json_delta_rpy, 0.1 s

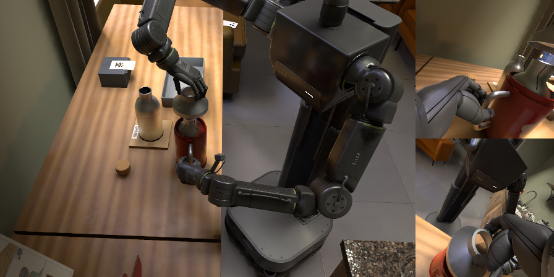R 424 -137 302, 0 0 -100, -74 67 0, 48, tips 12 12 104, 18 72 105, 3 72 105, -10 65 102, -23 67 92. L 479 -54 112, -50 -71 -50, -82 58 0, 12, tips 13 -27 104, 18 -52 105, 3 -51 105, -11 -52 102, -23 -54 91. Base. Camera 824 533 964, -39 -55 -74, -83 56 2

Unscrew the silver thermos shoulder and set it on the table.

{"right": {"position": {"x": -13.5, "y": -17.5, "z": -5.7}, "rotation": {"roll": 0.0, "pitch": -0.1, "yaw": -2.2}, "grip": 0.41}}
